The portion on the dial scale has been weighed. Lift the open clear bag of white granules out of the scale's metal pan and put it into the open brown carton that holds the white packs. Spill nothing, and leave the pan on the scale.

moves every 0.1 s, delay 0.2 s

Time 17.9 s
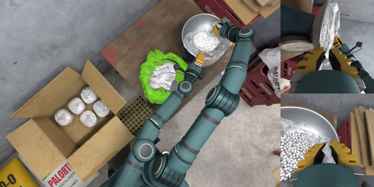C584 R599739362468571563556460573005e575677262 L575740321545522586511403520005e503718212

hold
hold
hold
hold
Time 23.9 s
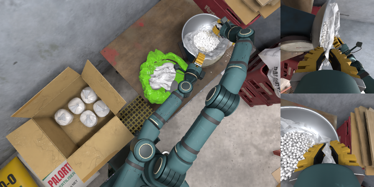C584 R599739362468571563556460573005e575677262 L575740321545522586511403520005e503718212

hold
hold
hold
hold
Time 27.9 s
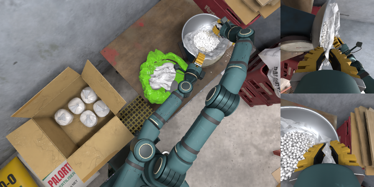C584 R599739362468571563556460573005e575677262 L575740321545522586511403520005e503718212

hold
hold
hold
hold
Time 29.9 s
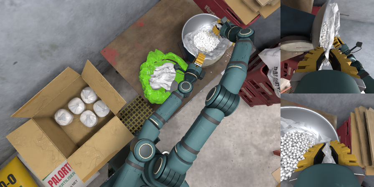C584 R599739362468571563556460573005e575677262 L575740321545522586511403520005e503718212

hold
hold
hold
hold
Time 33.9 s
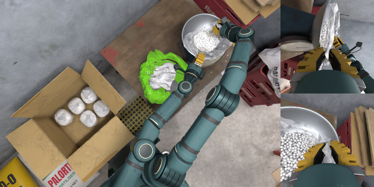C584 R599739362468571563556460573005e575677262 L575740321545522586511403520005e503718212

hold
hold
hold
hold
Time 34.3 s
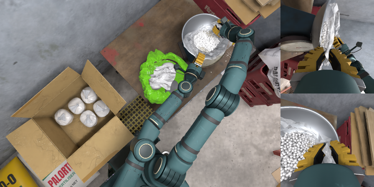C584 R599739362468571563556460573005e575677262 L575740321545522586511403520005e503718212

hold
hold
hold
hold
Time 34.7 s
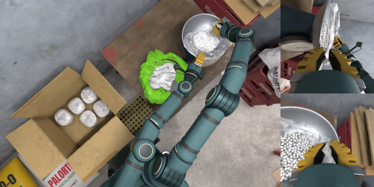C584 R599739362468571563556460573005e575677262 L575740321545522586511403520005e503718212

hold
hold
hold
hold
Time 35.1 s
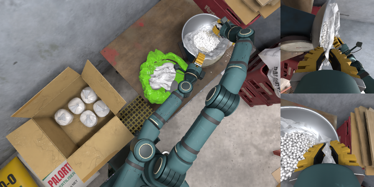C584 R599739362468571563556460573005e575677262 L575740321545522586511403520005e503718212

hold
hold
hold
hold
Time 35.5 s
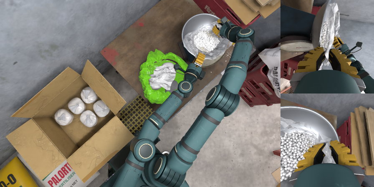C584 R599739362468571563556460573005e575677262 L575740321545522586511403520005e503718212

hold
R500500500500500500504 L500500500500500500503
hold
hold
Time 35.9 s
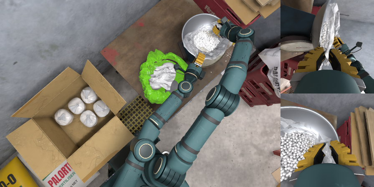C584 R599739362468571563556460573005e575677262 L575740321545522586511403520005e503718212

hold
hold
hold
R500500500500500500495 L500500500500500500495
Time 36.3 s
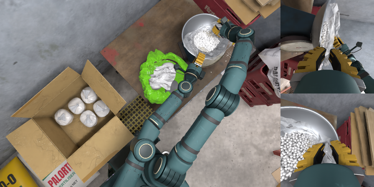C584 R599739362468571563556460573009e575677262 L575740321545522586511403520009e503718212

R500500500500500500495 L500500500500500500495
R500500500500500500495 L500500500500500500495
hold
hold
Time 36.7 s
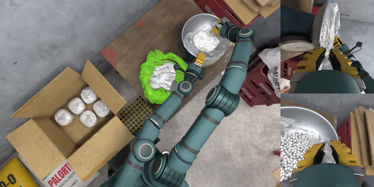C584 R599739362468571563556460573009e575677262 L575740321545522586511403520006e503718212

hold
hold
hold
hold
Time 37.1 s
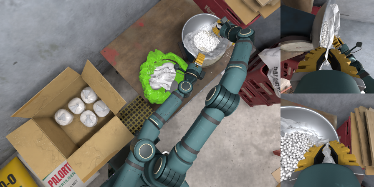C584 R599739362468571563556460573001e575677262 L575740321545522586511403520001e503718212

hold
hold
hold
hold
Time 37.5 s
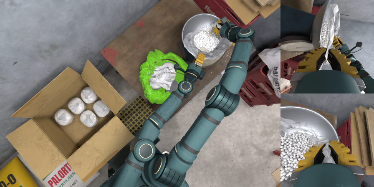C584 R599739362468571563556460573001e575677262 L575740321545522586511403520001e503718212

hold
hold
hold
hold
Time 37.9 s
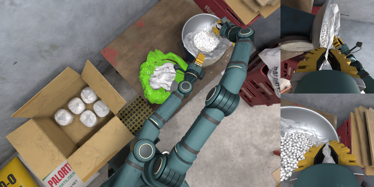C584 R599739362468571563556460573001e575677262 L575740321545522586511403520001e503718212

hold
hold
hold
hold
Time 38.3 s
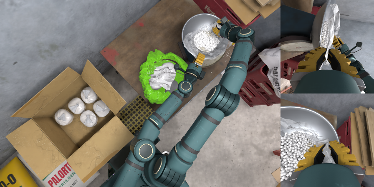C584 R599739362468571563556460573001e575677262 L575740321545522586511403520001e503718212

hold
hold
hold
hold
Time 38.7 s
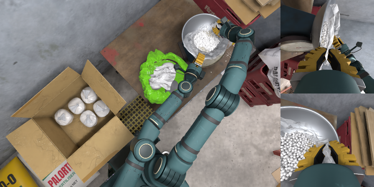C584 R599739362468571563556460573001e575677262 L575740321545522586511403520001e503718212

hold
hold
hold
hold
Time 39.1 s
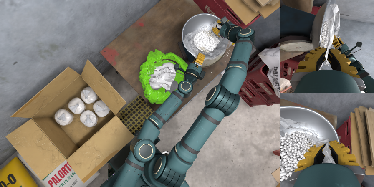C584 R599739362468571563556460573001e575677262 L575740321545522586511403520001e503718212

hold
hold
hold
hold
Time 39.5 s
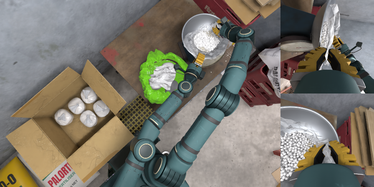C584 R599739362468571563556460573001e575677262 L575740321545522586511403520001e503718212

hold
hold
hold
hold
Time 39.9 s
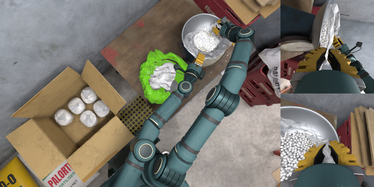C584 R599739362468571563556460573001e575677262 L575740321545522586511403520001e503718212

hold
hold
hold
hold
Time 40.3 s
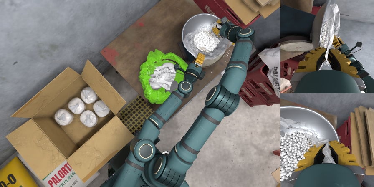C584 R599739362468571563556460573001e575677262 L575740321545522586511403520001e503718212

hold
hold
hold
hold
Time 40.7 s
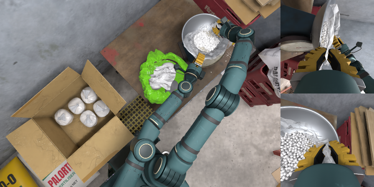C584 R599739362468571563556460573001e575677262 L575740321545522586511403520001e503718212

hold
hold
hold
hold
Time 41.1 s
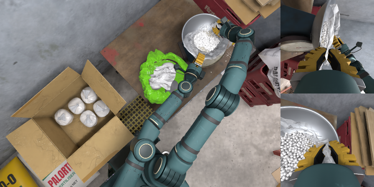C584 R599739362468571563556460573001e575677262 L575740321545522586511403520001e503718212

hold
hold
hold
hold
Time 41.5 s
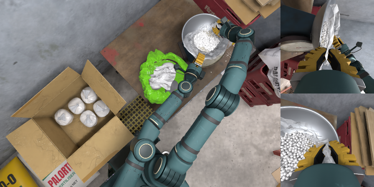C584 R599739362468571563556460573001e575677262 L575740321545522586511403520001e503718212

hold
hold
hold
hold
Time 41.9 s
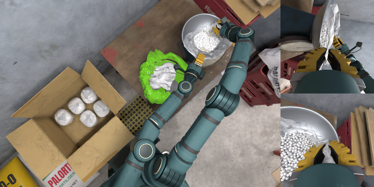C584 R599739362468571563556460573001e575677262 L575740321545522586511403520001e503718212

hold
hold
hold
hold
